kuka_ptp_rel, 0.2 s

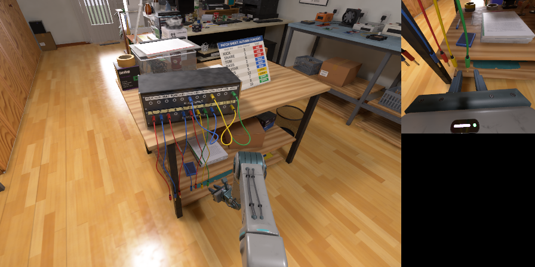R joints 17 90 -1 82 134 53 7, 674 -66 345, 77 35 -53, 42 -91 0, 27. Torso joints 293. Base. Head -11 39. Camera 8 134 1316, 76 -15 -63, -19 -98 0

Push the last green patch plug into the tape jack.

PTP_REL {A1 -0.50, A2 1.05, A3 0.46, A4 -2.90, A5 -0.30, A6 -1.68, A7 1.23}
GRIP(33.5)
